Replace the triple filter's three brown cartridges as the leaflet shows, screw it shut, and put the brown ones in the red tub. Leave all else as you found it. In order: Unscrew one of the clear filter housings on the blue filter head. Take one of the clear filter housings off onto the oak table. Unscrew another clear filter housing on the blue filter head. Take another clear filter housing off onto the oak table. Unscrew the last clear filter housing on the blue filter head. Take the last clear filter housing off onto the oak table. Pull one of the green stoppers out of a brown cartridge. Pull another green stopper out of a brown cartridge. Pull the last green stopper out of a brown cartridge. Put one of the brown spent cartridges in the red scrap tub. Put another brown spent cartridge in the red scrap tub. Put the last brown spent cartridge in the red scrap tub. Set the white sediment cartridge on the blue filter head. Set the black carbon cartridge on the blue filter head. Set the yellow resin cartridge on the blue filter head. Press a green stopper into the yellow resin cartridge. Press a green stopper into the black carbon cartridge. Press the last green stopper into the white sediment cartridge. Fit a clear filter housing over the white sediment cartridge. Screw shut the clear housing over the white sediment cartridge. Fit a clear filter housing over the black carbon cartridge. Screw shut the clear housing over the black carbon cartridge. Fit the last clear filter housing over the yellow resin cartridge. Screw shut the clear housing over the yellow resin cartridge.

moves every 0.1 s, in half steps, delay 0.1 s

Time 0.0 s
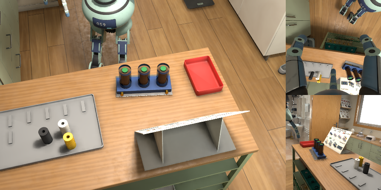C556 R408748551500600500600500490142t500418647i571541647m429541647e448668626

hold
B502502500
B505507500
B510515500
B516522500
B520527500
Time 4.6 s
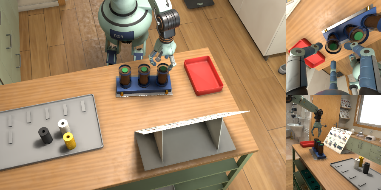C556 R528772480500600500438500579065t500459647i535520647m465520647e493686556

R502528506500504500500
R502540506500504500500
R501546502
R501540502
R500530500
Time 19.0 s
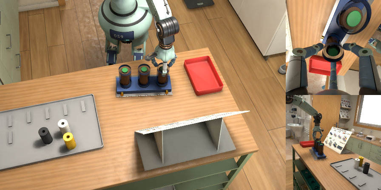C556 R529782481500600500519500598063t500460647i534520647m466520647e494687554

R500500500500620500500
R500500500500620500500
R500500500500618500500
R500500500500618500500
R502500499500618500500
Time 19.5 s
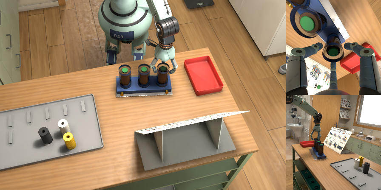C556 R529782481500600500597500525065t500460647i535520647m465520647e494687554

R500500500500618500500
R500500500499620498500
R500500500499618498500
R500500500500620500500
R500500500500620500500
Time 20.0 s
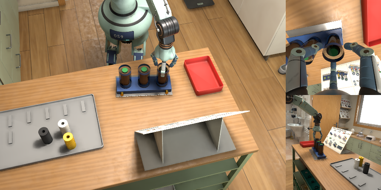C556 R529782481500600500565500424065t500460647i535520647m465520647e494687554

R500500500500620500500
R500500500499618498500
R500500500499618498500
R500500500500620500500
R500500500500618500500
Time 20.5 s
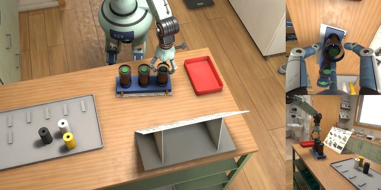C556 R529782481500600500459500409065t500460647i535520647m465520647e494687554

R500500500500616500500
R500500500499618498500
R500500500499620498500
R500500500500620500500
R500500500500616500500
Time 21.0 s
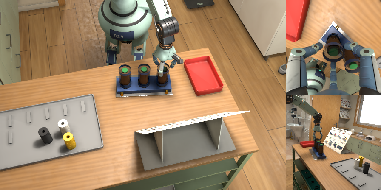C556 R529782481500600500400500496065t500460647i535520647m465520647e494687554

R500500500500618500500
R500500500500620500500
R500500500500612500500
R500500500500570500500
R500500500500526500500
